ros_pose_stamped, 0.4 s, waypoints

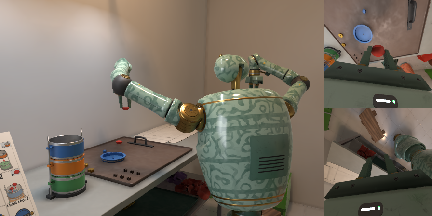R 465 -355 307, -1 0 -100, -100 -1 1, 36. L 503 425 263, -14 -2 -99, 19 -98 -1, 35. Base. Camera -933 720 462, 93 -33 -14, -33 -94 1
right_pose: {position: {x: 0.4649, y: -0.3546, z: 0.3072}, orientation: {x: 0.709, y: -0.705, z: -0.002, w: 0.003}}
right_gripper: {position: 0.0358}
left_pose: {position: {x: 0.5031, y: 0.4250, z: 0.2632}, orientation: {x: 0.993, y: 0.094, z: -0.071, w: 0.003}}
left_gripper: {position: 0.0349}
base: {forward: 0.0000, left: 0.0000, turn_left: 0.000}

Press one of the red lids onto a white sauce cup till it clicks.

right_pose: {position: {x: 0.4639, y: -0.3540, z: 0.3078}, orientation: {x: 0.709, y: -0.705, z: -0.002, w: 0.003}}
left_pose: {position: {x: 0.5024, y: 0.4253, z: 0.2636}, orientation: {x: 0.993, y: 0.094, z: -0.073, w: 0.005}}
left_gripper: {position: 0.0290}
base: {forward: -0.0451, left: 0.0396, turn_left: 0.228}
